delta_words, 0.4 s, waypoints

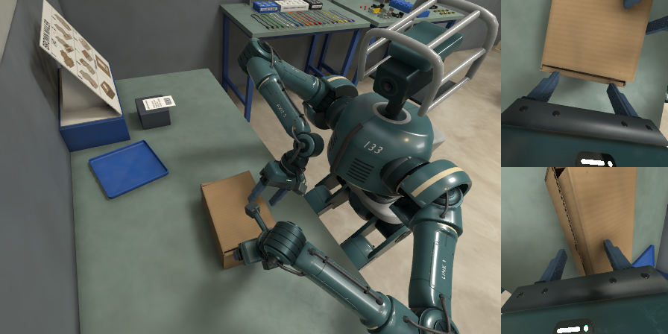R 89 624 491, -45 87 -17, -82 -49 -30, 70. L 68 632 341, -15 90 41, 94 0 35, 90. Base. Camera 717, 6 71 70, 100 -9 0

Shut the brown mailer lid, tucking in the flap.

R right 2 down 26 away 1 tipaway 0 close 1 L down 10 tipnear 1 open 1 B500500500
